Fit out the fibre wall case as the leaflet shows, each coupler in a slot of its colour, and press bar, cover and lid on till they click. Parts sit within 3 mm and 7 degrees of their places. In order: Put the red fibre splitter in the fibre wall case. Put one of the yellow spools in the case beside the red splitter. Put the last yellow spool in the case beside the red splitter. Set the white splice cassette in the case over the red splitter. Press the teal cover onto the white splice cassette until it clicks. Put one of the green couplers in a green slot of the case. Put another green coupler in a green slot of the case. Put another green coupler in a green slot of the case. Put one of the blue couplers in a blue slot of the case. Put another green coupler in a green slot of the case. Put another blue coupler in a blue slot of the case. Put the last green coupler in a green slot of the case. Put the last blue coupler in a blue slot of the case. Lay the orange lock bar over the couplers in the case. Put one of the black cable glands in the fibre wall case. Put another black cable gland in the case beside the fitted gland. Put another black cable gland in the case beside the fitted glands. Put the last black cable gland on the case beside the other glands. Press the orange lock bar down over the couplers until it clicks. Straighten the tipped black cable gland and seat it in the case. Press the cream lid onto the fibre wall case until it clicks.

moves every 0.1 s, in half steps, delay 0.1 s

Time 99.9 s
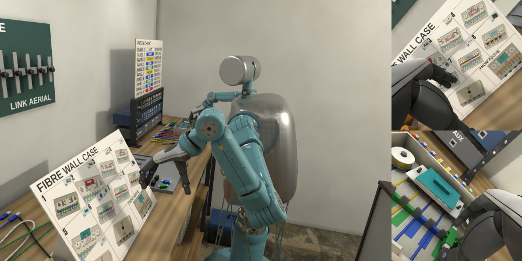C517 R510631716499600500401499517030t515516624i515578625m506544572e589571670 L488592415500600500598500478096t515512623i521394624m504394625e554599410

R485434463502498501500
R475442435504496500500m500500501
R469458412504496500500e523504494 Le500498500
R465476398504498500500
R461486394504498500500
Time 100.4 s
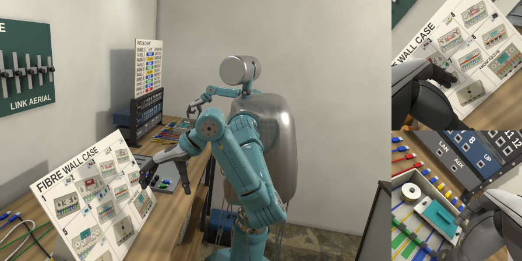C517 R504618701498600503401498515031t515515624i515579625m506543574e594571669 L488592415500600500598500478096t515512623i521394624m504394625e554599410

R462494392504496500500
R460496391504496500500
R462498392504496502500
R462500392502496501500
R464500391503498499500
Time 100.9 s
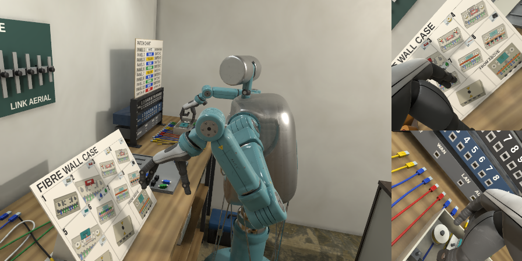C517 R494617673498600508401497512031t515515624i515579625m506543574e592570670 L488592415500600500598500478096t515512623i521394624m504394625e554599410

R465500389504498500500
R467500390504496500500
R470500389504496500500
R471502388504496500500e416496506
R472502389504498502500e404492497
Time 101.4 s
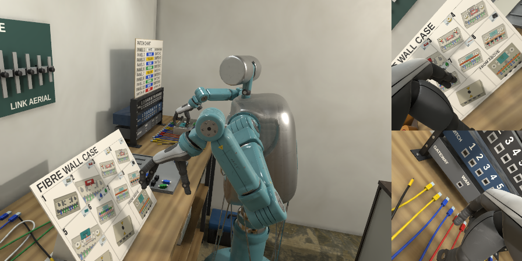C517 R485617641498599513400497508031t515515624i515579625m506543574e573570672 L488592415500600500598500478096t515512623i521394624m504394625e554599410

R474500390504498502500e396492491
R478500387504496500500e386494481
R481500386504496500500e382494472
R482498387504496500500
R482500387506496501500
